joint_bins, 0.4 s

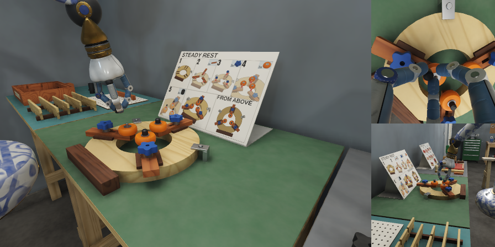R joints -39 10 -46 128 21 33 35, 451 -5 120, 24 6 -97, 54 -84 9, 15, tips 0 -17 145, 12 7 144, -14 9 145. Torso joints 536. Base. Camera 191 -551 279, 65 67 -35, 71 -70 -1

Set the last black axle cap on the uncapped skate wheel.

145 141 129 131 149 116 124 22 128 128 128 128 128 128 128 128 128 128 128 128 128
